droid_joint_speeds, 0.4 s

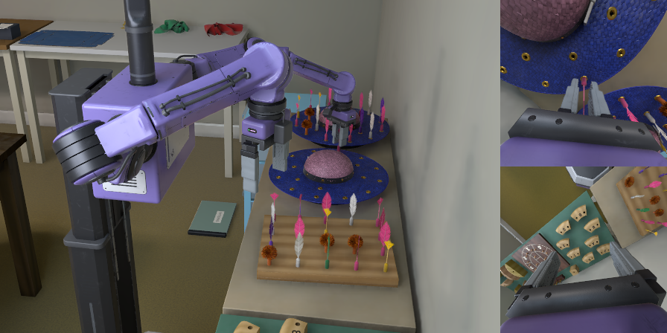R joints 163 65 46 108 73 134 -171, 403 -331 439, 0 0 -100, 39 92 0, 94. L joints 103 58 37 48 -32 -77 48, 525 613 94, 0 0 -100, -74 68 0, 22. Torso joints 755. Base. Camera 547 -1324 965, -15 88 -45, 98 17 0

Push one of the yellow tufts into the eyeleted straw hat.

[0.01, 0.01, 0.00, 0.00, 0.00, 0.01, 0.00, 0.00, 0.19, 0.07, -0.01, 0.11, -0.07, -0.13, 0.11, 0.77, 0.000, 0.000, 0.000, 0.000]
